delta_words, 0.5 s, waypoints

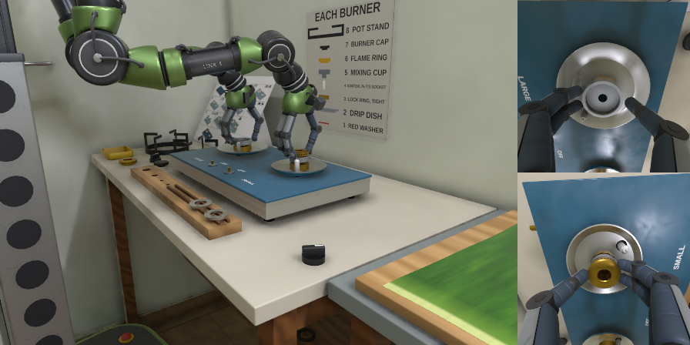R 91 200 903, 0 100 0, -81 0 -58, 39, tips 0 -29 145, 12 27 146, -12 28 146. L -54 209 1130, 0 100 0, 88 0 47, 60, tips 0 39 145, 12 -38 147, -12 -38 147. Base. Camera 1131, -1 27 96, 100 3 0

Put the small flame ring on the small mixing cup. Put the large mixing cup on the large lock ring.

R down 4 close 15t500505499i500496499m500496499 L left 2 up 15 away 1 open 1t500500500i500500500m500500500 B500500500
